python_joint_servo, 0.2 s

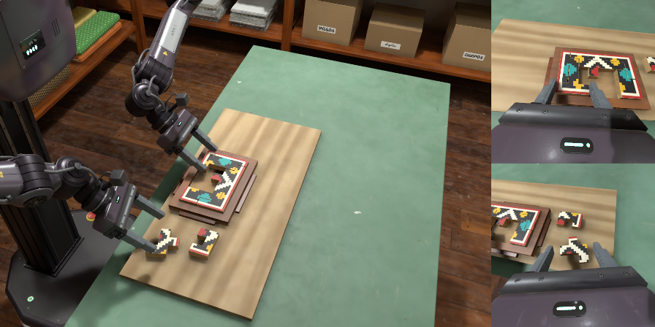R joints 84 74 -125 130 -4 -41 -88, 465 -202 885, 70 19 -69, 26 -97 0, 77. L joints 60 40 -104 118 -1 -77 -79, 475 60 866, 77 -1 -64, -1 -100 0, 64. Torso joints 737. Base. Camera 829 -714 1668, -22 68 -70, 95 32 2
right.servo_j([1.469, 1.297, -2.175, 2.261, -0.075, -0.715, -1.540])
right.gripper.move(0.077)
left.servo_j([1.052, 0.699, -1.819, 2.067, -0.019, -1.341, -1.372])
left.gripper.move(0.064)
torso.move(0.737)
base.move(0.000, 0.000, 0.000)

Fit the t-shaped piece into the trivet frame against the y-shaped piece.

left.servo_j([1.053, 0.698, -1.823, 2.066, -0.018, -1.341, -1.371])
left.gripper.move(0.058)
